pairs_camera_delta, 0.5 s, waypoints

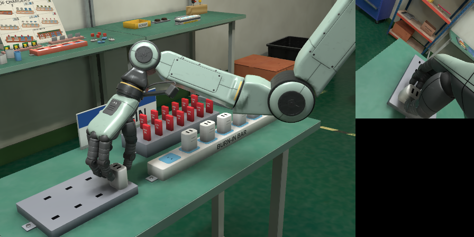R -140 114 983, 3 93 38, -69 29 -66, 36, tips 20 28 149, 31 84 150, 8 84 150, -13 48 80. Camera 540, -3 -93 -38

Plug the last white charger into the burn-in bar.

position x=+0 y=+0 z=+0 grip=-24 thumb thumb_x=+1 thumb_y=+11 thumb_z=-2 index index_x=+0 index_y=-7 index_z=-1 middle middle_x=+0 middle_y=-7 middle_z=-1 ring ring_x=+0 ring_y=+0 ring_z=-1
